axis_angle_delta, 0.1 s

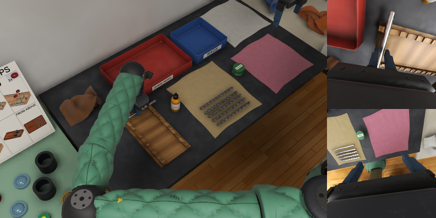R 611 -300 288, 0 0 -100, 0 -100 0, 110. L 768 289 35, 0 0 -100, -100 0 0, 17. Base. Camera 106 683 1091, 46 -37 -81, -62 -78 0

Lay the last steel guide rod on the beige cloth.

right position: 0.0 0.0 0.0; rotation: 0.97 0.22 0.06 0.1
left position: 0.0 0.0 -0.3; rotation: 0.50 -0.82 0.30 0.1
base: 0.0 0.0 0.0
